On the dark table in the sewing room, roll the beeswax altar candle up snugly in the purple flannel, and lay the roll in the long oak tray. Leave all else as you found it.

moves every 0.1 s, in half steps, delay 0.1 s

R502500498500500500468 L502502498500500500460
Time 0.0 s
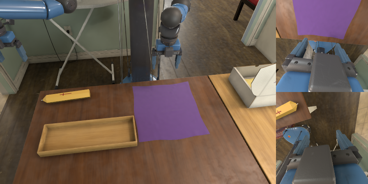C547 R358631427500600500400500496094e418587478 L531637421500600500400500496094e556599494

R512500503500492500500 L510500503500508500460
R531500510500480502500 L525498508498518498460
R545500514500472502500 L535498513496526498500
R550500518498468502500 L541498515494530498460
R552500520498466502500 L541498515496532498460
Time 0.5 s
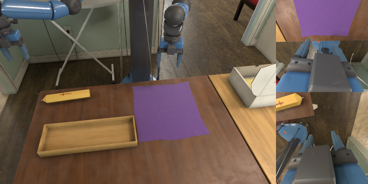C547 R364631429499600499402499481062e423590481 L536636423501600497401501511070e558599497

R552502518498464504500 L539498517498534496467
R549502516498464504500 L539498517498532496500
R549502516498466504500 L541498515498532496500
R549502516498466504500 L541498515498532496500
R552502518498466504500 L541498515498532494500
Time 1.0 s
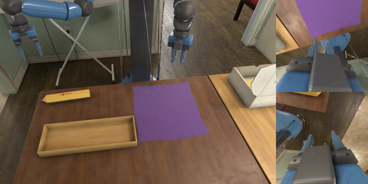C547 R378631435496600496414495449062e434596490 L547635428502600494409505541030e561601505

R552500518498466504500 L541498517500532494500
R551500516498466504500 L541496517500532496500
R549502516496466504500 L539498517500532496500
R549502516496464504500 L539498515498532496500
R551502516498464502500 L539498517500532496500
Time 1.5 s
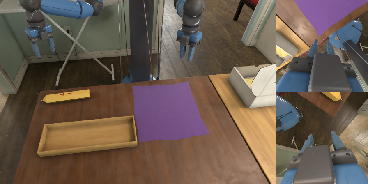C547 R392632440493599492436489424062e445600500 L558633433504600491426509567030e563601512

R551500516500466502500 L541498517500532496500
R552500518502466502500 L541498517500532496500
R552502518502466502500 L539498515500532496500
R552502518502466500500 L539496515502532496500
R552502518502464500500 L539496517502532496500
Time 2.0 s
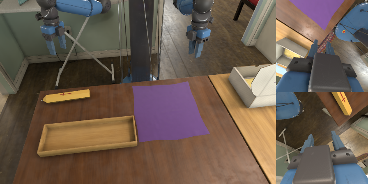C547 R405632445494599490465489407062e454601509 L569632438504599489451512586030e563601518

R552502518502464500500 L539498517500534496500
R552502518502466500500 L539498517500534496500
R552500518502468502500 L539498515502532496500
R547500516502468502500 L537498513502528496500
R533502509502478500500 L527500510500520498500
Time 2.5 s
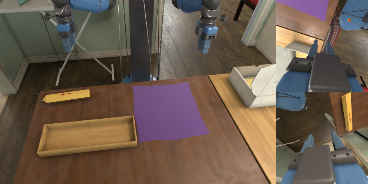C547 R419631451497599490497490401062e460601519 L579631443504599488480512597030e561601522

R516502503
R504502498500498500500 L504502500
hold
hold
hold
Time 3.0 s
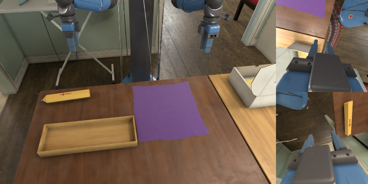C547 R422632452498599490504490401062e461601522 L581630444504599488486513598030e561601523

R504500498
R506500496 L506504496
hold
hold
hold
B502498501
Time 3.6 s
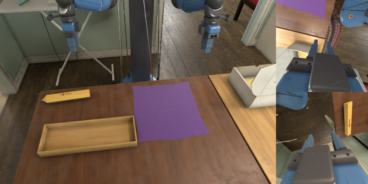C547 R422632451498600490504490401062e461601522 L582631444504599488486513598030e561601523

L502504498 B508494505
L502504496502502500500 B516487511
B525481516
B531475520
B536472522
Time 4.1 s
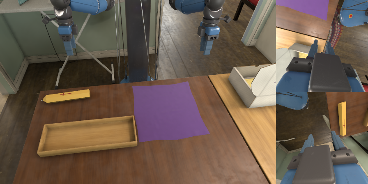C547 R420631441498599490508490401062e457601514 L579631439504599488483513598030e557601517

B537471524
B537472524
B534473523
B529477520
B522482515
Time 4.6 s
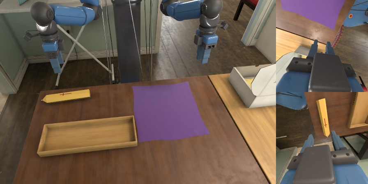C547 R414632411499600490517491402062e444601489 L573631423506599489474512596030e543601500

R504500502 B515487510
B508493505
hold
hold
hold
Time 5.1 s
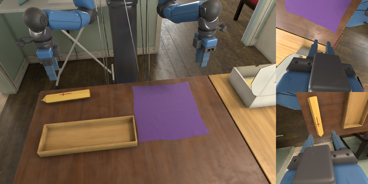C547 R412632403499600490519491402062e440601479 L571631419506599489472512595030e539601494

hold
hold
B500500500
R502506498 L502508498
R504516500e502518498 L504518500e500516504
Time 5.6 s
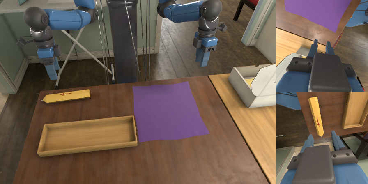C547 R412632403499600490519490402062e440601479 L571631420506599489472512595030e539601494

R504532500e500536498 L504534500e500534504
R504544498e502544498 L502546498e500542504
R502552496e504542502 L502554496e497540508
R502550498e502540502 L502550498e497540508
R502544498e502540500 L502544500e498540506
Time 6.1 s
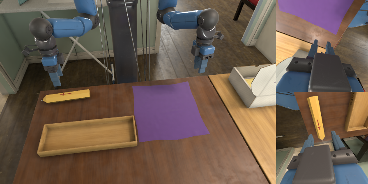C547 R413643403499600490519491402062e441609480 L571642420506599489472512595030e539609495

R502538498e502540498 L502540500e500540504
R502538500e502540498 L502542498e500540504
R502540498e502540498 L504542498e500540504
R502540498e502540498 L504540498e500540504
R502538498e500540498 L502538498e500540502
